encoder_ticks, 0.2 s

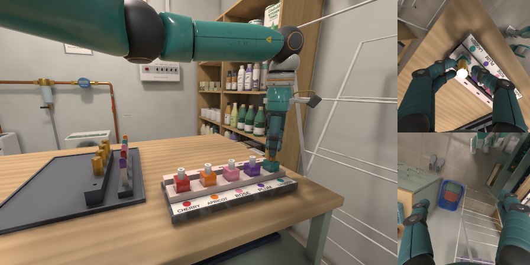R joints 156 -13 116 111 50 98 27, 329 -270 377, 0 0 -100, 0 100 0, 126, tips 0 -75 146, 12 74 147, -12 74 147. L joints 86 46 -67 64 -93 90 -125, 589 221 97, 1 0 -100, -94 -34 -1, 28, tips 0 23 146, 12 -23 147, -12 -22 146. Torso joints 483. Base. Head 45 14. Camera 174 66 238, 68 69 -25, 71 -70 0
3821,1895,3369,3316,2613,3166,2351,126,0,-75,146,12,74,147,-12,74,147,3024,2574,1282,2775,985,3070,623,28,0,23,146,12,-23,147,-12,-22,146,483,0,0,2048,2564,2211

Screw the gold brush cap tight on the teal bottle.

3822,1894,3369,3316,2613,3166,2351,126,0,-75,146,12,74,147,-12,74,147,3015,2565,1309,2765,968,3087,911,29,0,24,145,12,-23,147,-12,-22,147,482,0,0,2048,2563,2211
